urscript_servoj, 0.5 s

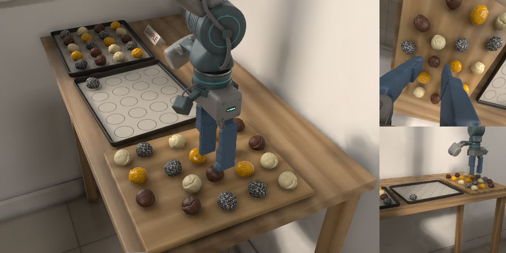R joints 6 58 88 0 33 -10, 632 -64 68, -1 0 -100, -7 100 0, 43. Torso joints 267. Camera 353 -584 555, 34 73 -59, 91 -42 0
servoj([0.1057, 1.0206, 1.5436, -0.0019, 0.5831, -0.1777])
rq_move(133)
set_torso([0.267])

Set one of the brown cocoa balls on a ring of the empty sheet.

servoj([0.1122, 1.0932, 1.5106, -0.0016, 0.5434, -0.1843])
